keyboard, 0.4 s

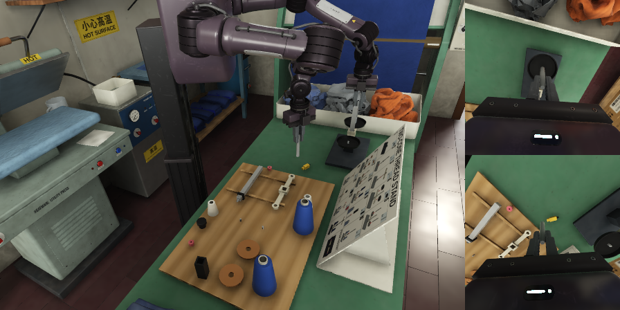R 193 605 950, 1 100 0, 91 -1 42, 11. L 464 571 1118, 0 100 -1, 94 0 -35, 11. Base. Camera 756, -5 57 82, 100 9 0

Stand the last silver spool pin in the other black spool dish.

R> x11 L> f2 w3 k1 e51 x11
